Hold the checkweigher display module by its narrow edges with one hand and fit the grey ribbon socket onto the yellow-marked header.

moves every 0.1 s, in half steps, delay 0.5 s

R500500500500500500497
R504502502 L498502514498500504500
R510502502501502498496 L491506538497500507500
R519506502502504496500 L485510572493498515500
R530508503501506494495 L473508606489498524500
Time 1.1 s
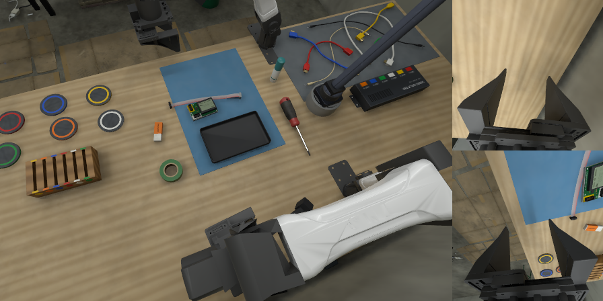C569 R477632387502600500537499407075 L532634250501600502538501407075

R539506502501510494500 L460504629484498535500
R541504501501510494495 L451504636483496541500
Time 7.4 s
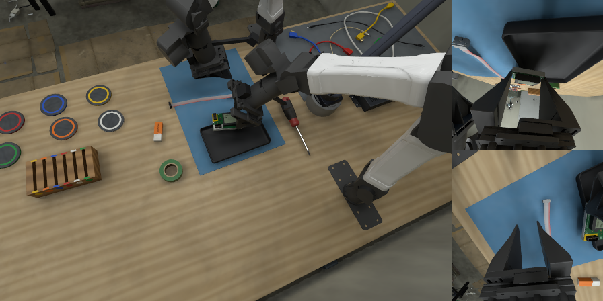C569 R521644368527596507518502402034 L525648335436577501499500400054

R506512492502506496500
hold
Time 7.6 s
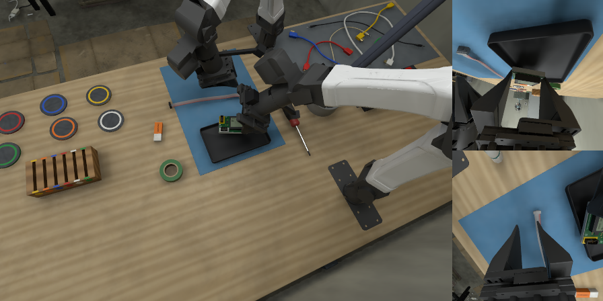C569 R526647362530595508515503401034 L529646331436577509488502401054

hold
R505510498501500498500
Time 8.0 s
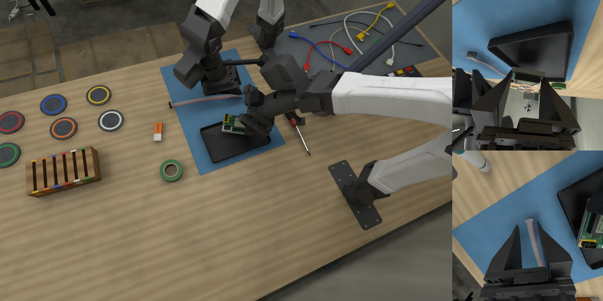C569 R528649359532595506511503401034 L531646331437576517477503403054

R510526498495494502500
R512534497494494499500
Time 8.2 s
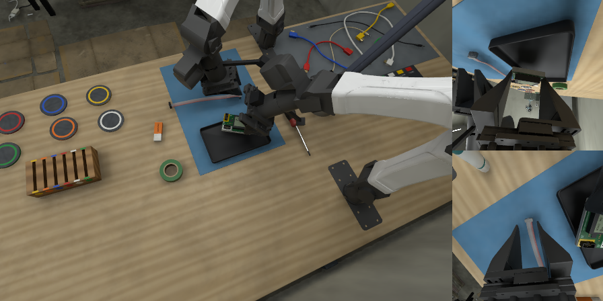C569 R528650359532595506510503401034 L531645331437576517476503403054

R511540496
R509538495495494497500
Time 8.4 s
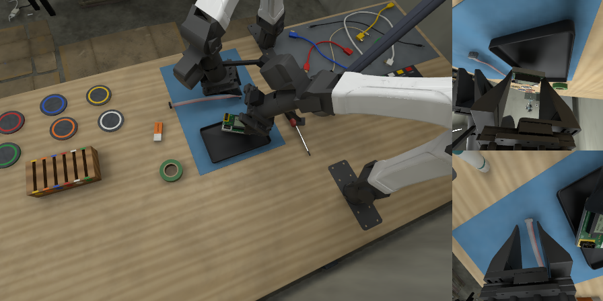C569 R528650359532595506510503401033 L531645331437576518476503403054

R507536494497496497497
R507528494497496497500
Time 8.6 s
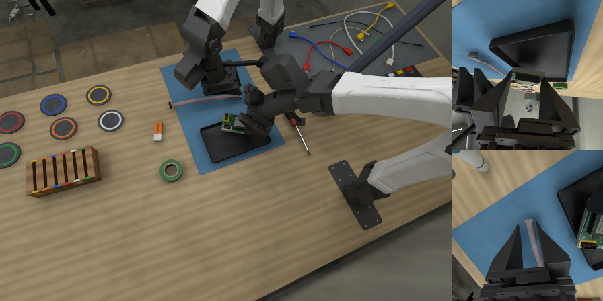C569 R529651359531595506510503401031 L531645331437576518476503403054

hold
hold
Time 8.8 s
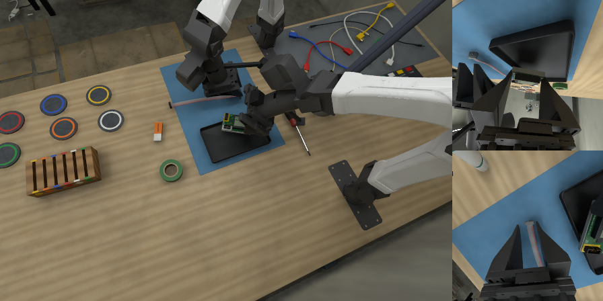C569 R529653359531595506512502401031 L531645331437576518476503403054

hold
hold
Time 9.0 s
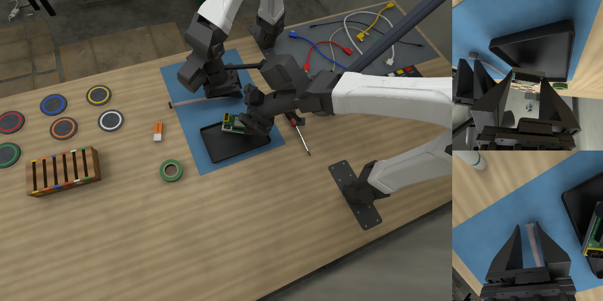C569 R530655359531595505512501401031 L531645331437576518476503403054

hold
R507504503501500494500
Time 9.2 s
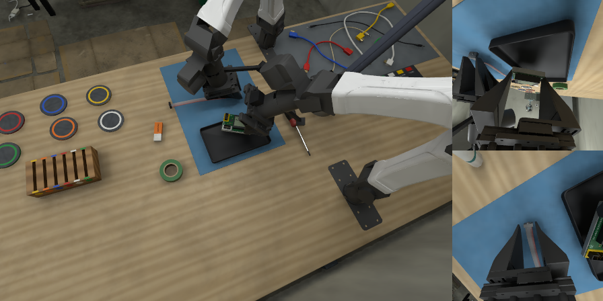C569 R529656359531595505512501401028 L531646331437576518476503403054

R507500508502504492500
hold
hold
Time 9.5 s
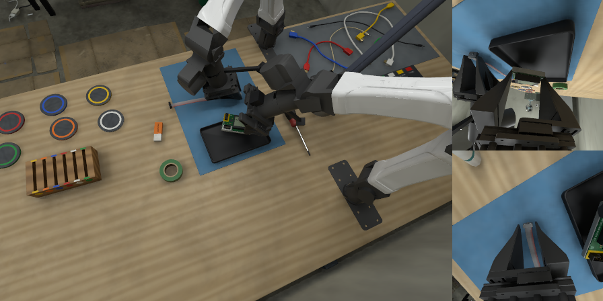C569 R529657359531595504513501401028 L531646331437576518476503403054

R507500508502502492500
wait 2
R507502508503502495472
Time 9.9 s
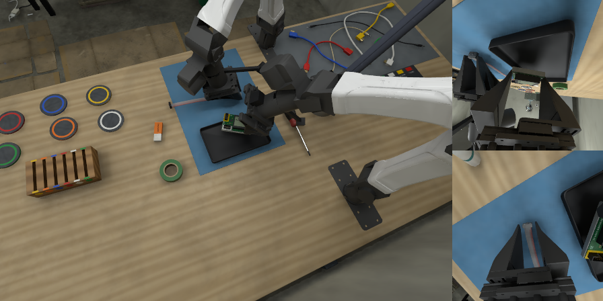C569 R529656359531595504512500401028 L531646331437576518476503403054

R508502506503500495500
R508502506
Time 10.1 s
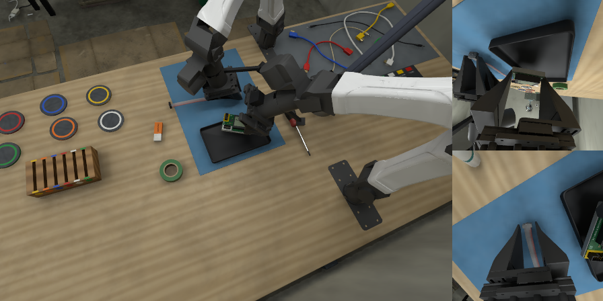C569 R529656358531595504512500401028 L531646331437576518476503403054

hold
R505490504502500496500
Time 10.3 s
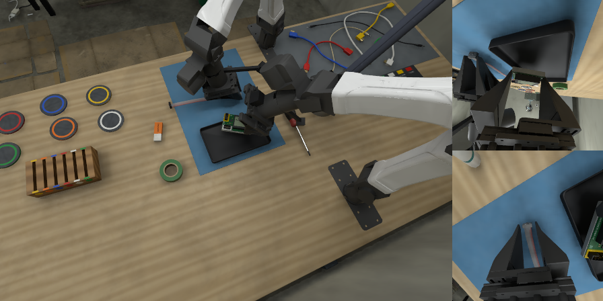C569 R529656359532595503511500401028 L531646331437576518476503403054

R502472501500500500500
R485452500499502502500
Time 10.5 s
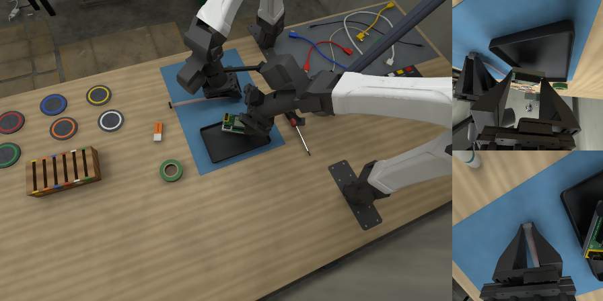C569 R529656359532595503511500401016 L531646331437576518476503403054

R457438498499508502500
R423432495498516504500 L491492509503500503500
R396442501498522504500 L487498525501498503500
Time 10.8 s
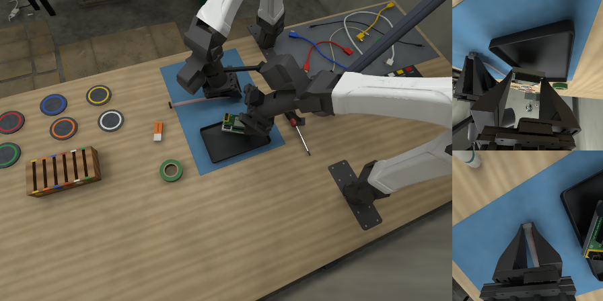C569 R529656359532595503511500401016 L531646331437576518476503403054

R388462508503526499500 L479502545500496500500
R389488513509528495500 L466504568
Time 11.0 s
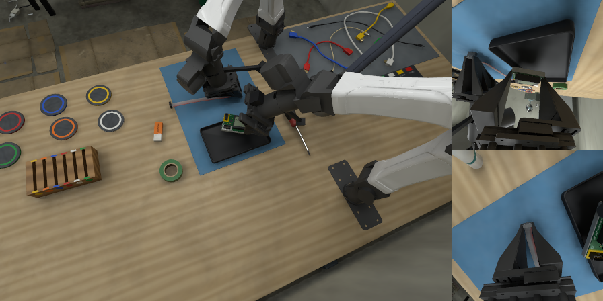C569 R530656359533594504511501401016 L531646331437576518476503403054

R402506512513528491500 L458500586
R422512508510524492500 L454496591
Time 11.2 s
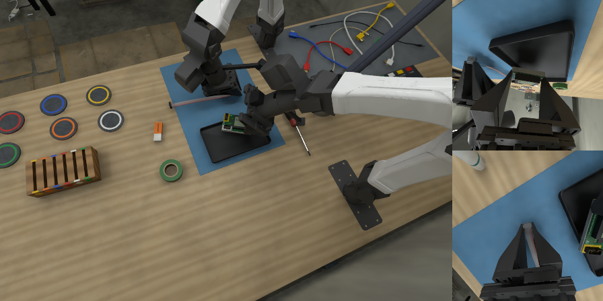C569 R527652358532595503509500400016 L531646331437576518476503403054

R447510504508520493500 L450500589502494505500
L446510590506494507500
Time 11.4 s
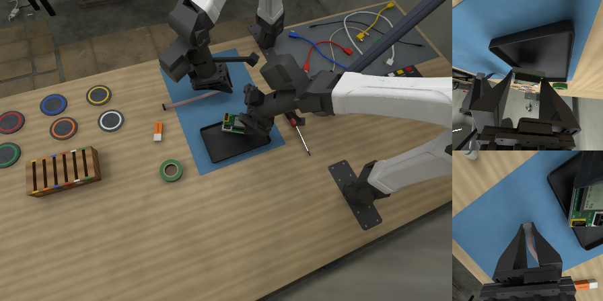C569 R518646357529596498502497400016 L531646332438576518476503403054

L456528572
R499502502 L476548544503496503500
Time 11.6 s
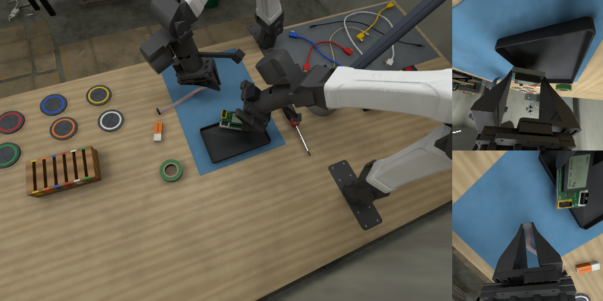C569 R509645357529595496494498400016 L529647337438577518476503403054

L492558516498498499500
L506562501495500496500
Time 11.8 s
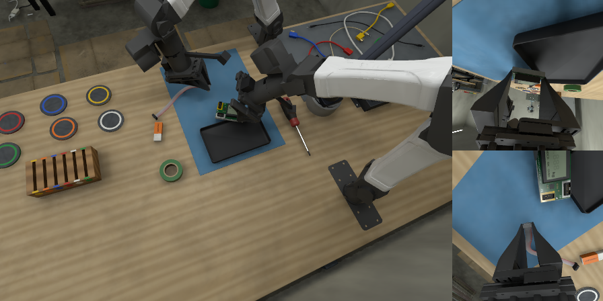C569 R503646357530595496489499401016 L526647344438576518475503403054

L515562491494500493500
L525568485491502487500
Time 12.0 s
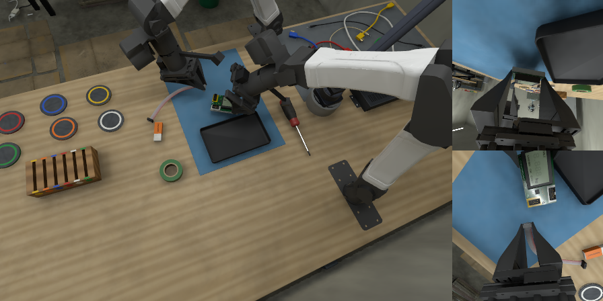C569 R500647358531595495486500401016 L523647350437576519475504403054

L526568481490502484500
hold
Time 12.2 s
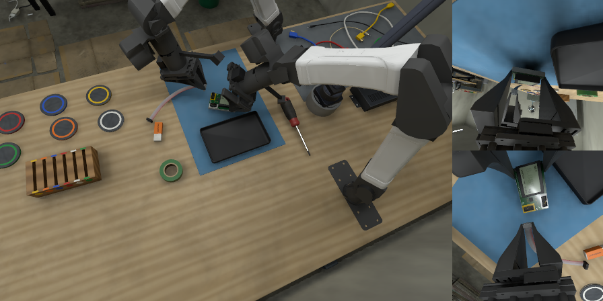C569 R501647358531595496485500401016 L522651353438576519476504403054

hold
R507502494501500498500
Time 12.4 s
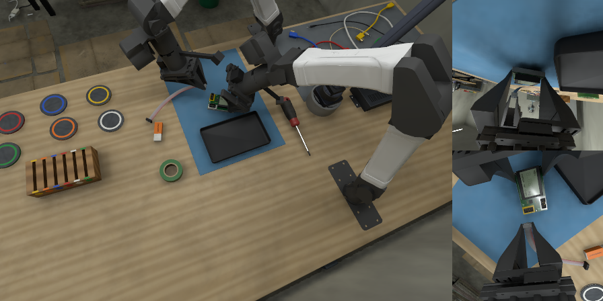C569 R501646358531595496485501401016 L521653354437576519476504403054

R518502490500498500500
R532506484
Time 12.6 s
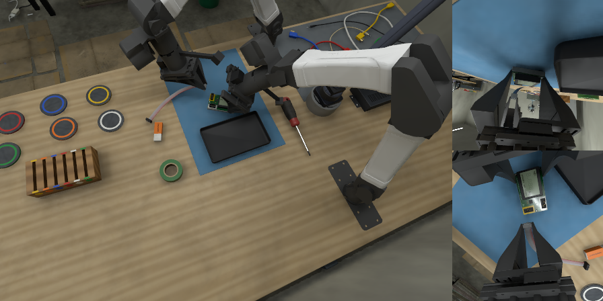C569 R501646358531595496485501401016 L521654354437575519476504403054

R543510478497496501500
R540518479498498499500
R528518482
R509510484
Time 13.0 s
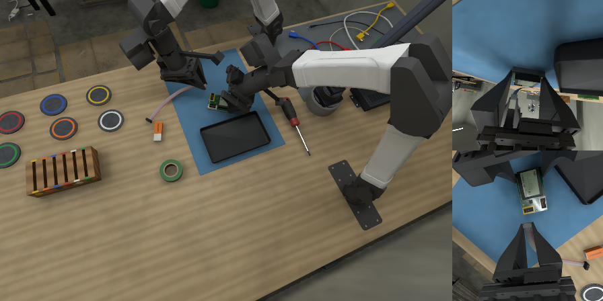C569 R501646358531595496485501401016 L521654354437576519476504403054

hold
R498496490
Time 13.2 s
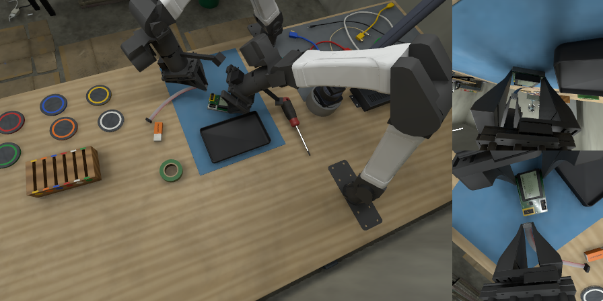C569 R503647357532595497486501401016 L521654354437575519476504403054

hold
hold
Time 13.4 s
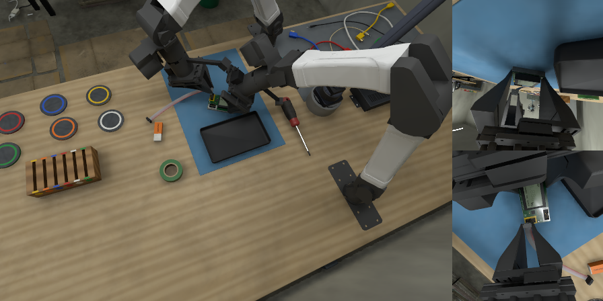C569 R507650357534594499488503401016 L521654354437575519476504403054

R495486491492498507500
R492482490489496510500
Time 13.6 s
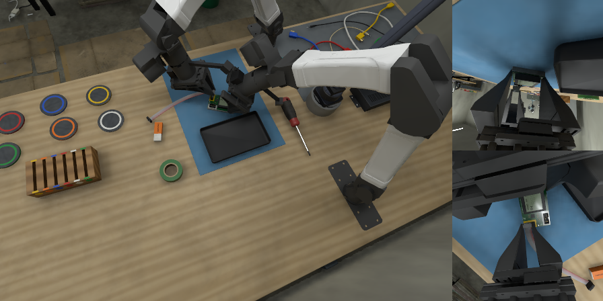C569 R508651356534594499488503401016 L521654354437575519476504403054

R489480491489494510500
hold
R494484493
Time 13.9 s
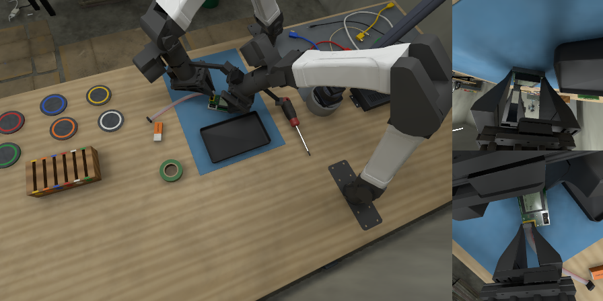C569 R507652356534594498487503401016 L521654354437575519476504403054

hold
hold
R500502496499502502500
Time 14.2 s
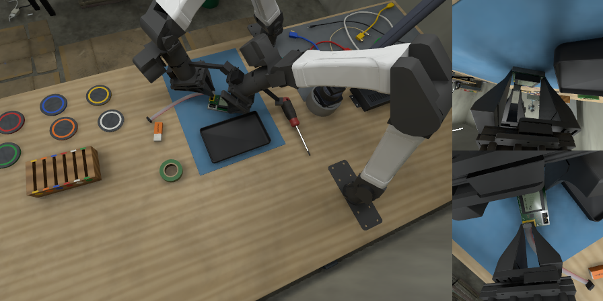C569 R507651356533594498488502401016 L521654354437575519476504403054

R502514496503506497500
R503518497504506495500
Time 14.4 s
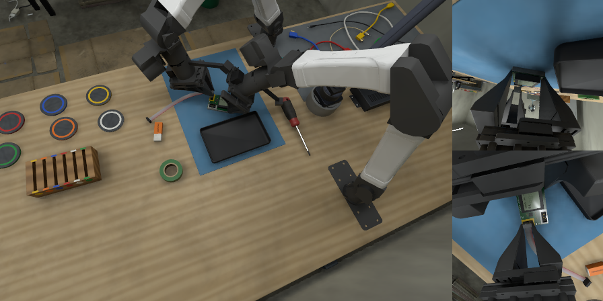C569 R507651356532595497489501401016 L521654354437575519476504403054

R503522499506506496500
R498532504507502499500
R491542509510498502500
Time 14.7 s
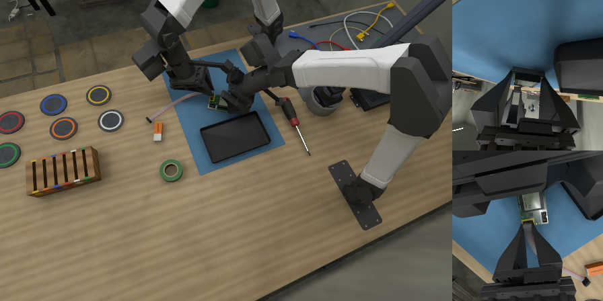C569 R507651356532595497489501401016 L521654354437575519476504403054

R489546510509496504500
R484546510510496507500
hold
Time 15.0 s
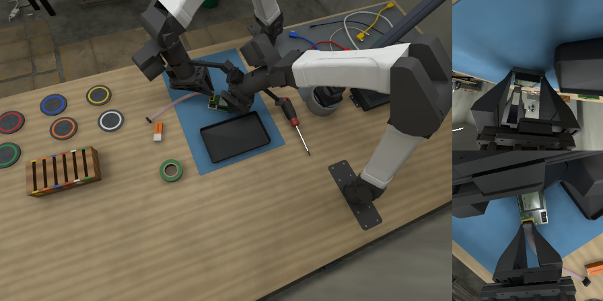C569 R507651355532595497488501401016 L521654354437575519476504403054

hold
R488544521511496505500
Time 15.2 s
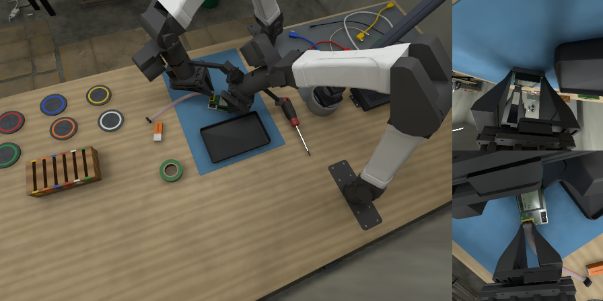C569 R507651355532595497487502401016 L521654354437575519476504403054

R491542533514494502500
R498540543518492499500
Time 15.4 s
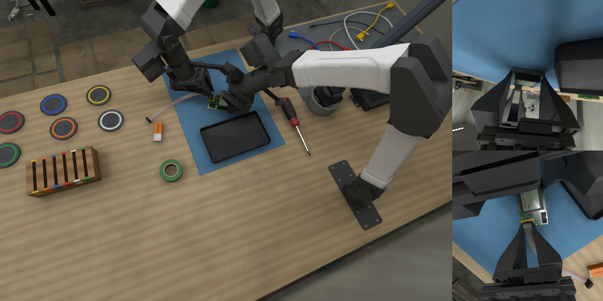C569 R506652355532595498488502401016 L521654354437575519476504403054

R504536548521492497500
R504536548523492497500
R501536545
R495540531516494503500
R487546514510496507500
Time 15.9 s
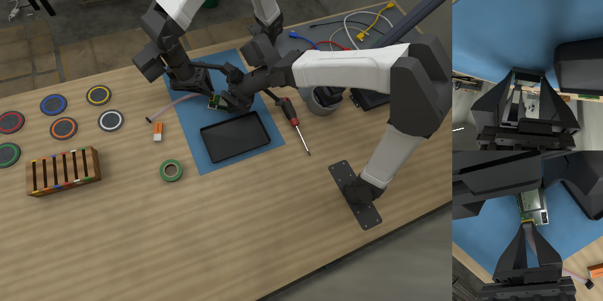C569 R506652356532595498488502401016 L521654354437575519475503403054

R484546510509496509500
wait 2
R471568515511496514500
R457590518514496522500
R442614520517496530500
R433632522519496535500
R425646525521494540500
R418652526524494544500
R418652526
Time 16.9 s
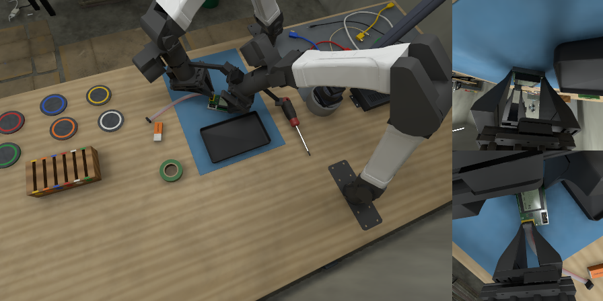C569 R506653356532595498488502401016 L521654354437575519475503403054

R422644526522494543500
R442608520516494532500
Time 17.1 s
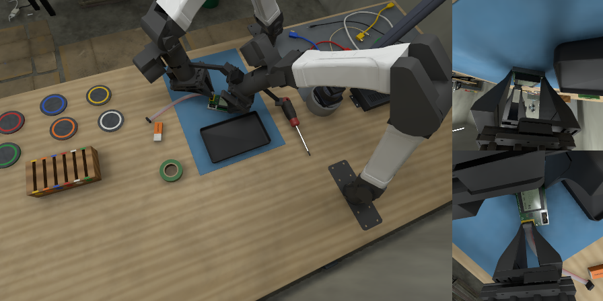C569 R506654356531595498488502401016 L521654354437575519475503403054

R466570513511494520500
R477538507505496513500
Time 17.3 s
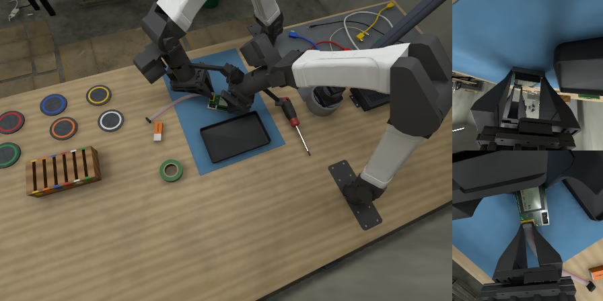C569 R506655356531595498487502401016 L521654354437575519475503403054

R490512502501498507500
R499486497497498501500
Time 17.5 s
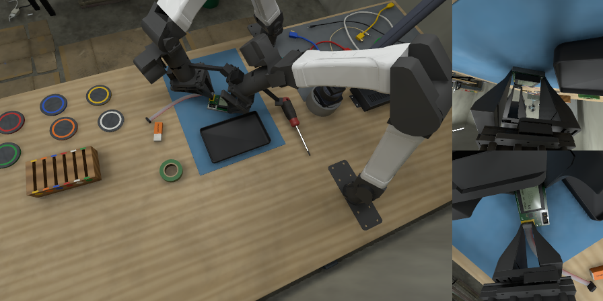C569 R506655356531595498487502401016 L521654354437575519475503403054

R508462493493500497500
R509458491
R504468491
R496500500501498503500
R488530508506496507500
R489522506504498506500
R495506502501498503500 L530558483
R496500500499498502500
R497500501
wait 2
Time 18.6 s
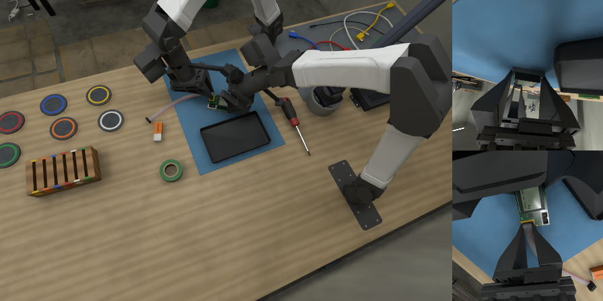C569 R507654356532595497487501401016 L521654354437575519475503403054

L518538489494500489500
R497500501499498502515 L511520496496500494519
L508516497498500495500
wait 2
R497498501 L508510497
R497478501 L505488498499500497500
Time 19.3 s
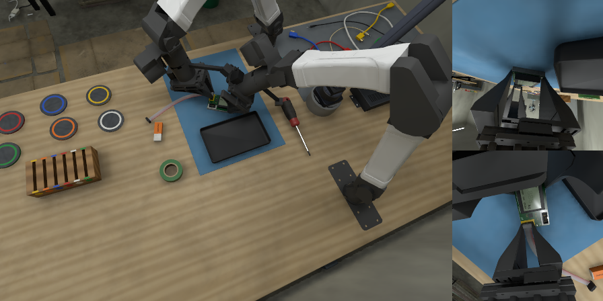C569 R507654356532595497487501401016 L521654354437575519475503403056

R498454504499500502500 L506460496500500500500
R498424519497500503500 L513430482
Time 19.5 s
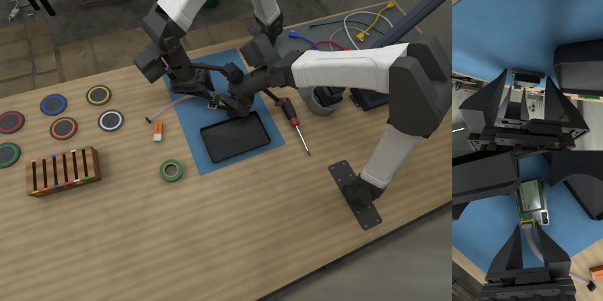C569 R507654356532595497487501401031 L521654353437575518475503403073

R499398537493500506500 L524400463
R501380560489500510500 L535378443
R503376576486500511500 L540374432
R506392578487498509500 L542400427
R513422568491496505500 L543442430
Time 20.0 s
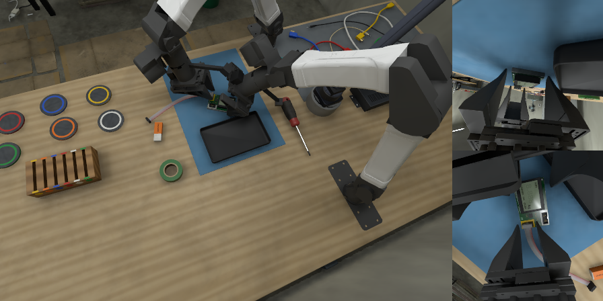C569 R507653356532595497487502401031 L521654353437575518475503403073

R519454550 L541486444
hold
